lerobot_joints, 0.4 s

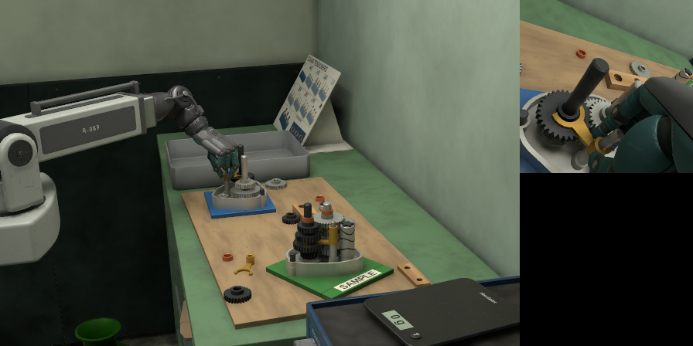R joints -36 90 20 -34 -73 77, 567 261 102, 6 8 -99, 83 -56 1, 10, tips 15 35 122, 24 61 122, 6 59 122, -8 29 64, -17 31 56. Torso joints 680. Base. Camera 305 -1556 695, 18 93 -31, 98 -20 -4
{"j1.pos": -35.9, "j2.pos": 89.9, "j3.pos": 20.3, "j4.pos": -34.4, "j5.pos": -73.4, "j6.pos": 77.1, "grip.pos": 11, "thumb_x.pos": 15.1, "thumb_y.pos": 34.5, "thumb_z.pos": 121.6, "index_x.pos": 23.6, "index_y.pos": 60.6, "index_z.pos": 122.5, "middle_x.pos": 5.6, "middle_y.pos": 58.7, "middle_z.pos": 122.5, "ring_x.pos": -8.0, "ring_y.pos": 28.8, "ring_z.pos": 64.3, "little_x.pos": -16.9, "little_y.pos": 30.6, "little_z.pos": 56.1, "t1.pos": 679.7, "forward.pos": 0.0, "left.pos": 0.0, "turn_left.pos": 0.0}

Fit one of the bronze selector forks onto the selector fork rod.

{"j1.pos": -35.9, "j2.pos": 89.8, "j3.pos": 20.3, "j4.pos": -34.4, "j5.pos": -73.4, "j6.pos": 77.2, "grip.pos": 14, "thumb_x.pos": 14.9, "thumb_y.pos": 32.8, "thumb_z.pos": 121.9, "index_x.pos": 23.9, "index_y.pos": 62.5, "index_z.pos": 122.7, "middle_x.pos": 5.6, "middle_y.pos": 60.6, "middle_z.pos": 122.6, "ring_x.pos": -7.9, "ring_y.pos": 28.8, "ring_z.pos": 63.5, "little_x.pos": -16.3, "little_y.pos": 30.5, "little_z.pos": 56.5, "t1.pos": 679.6, "forward.pos": 0.1, "left.pos": -0.1, "turn_left.pos": 0.0}
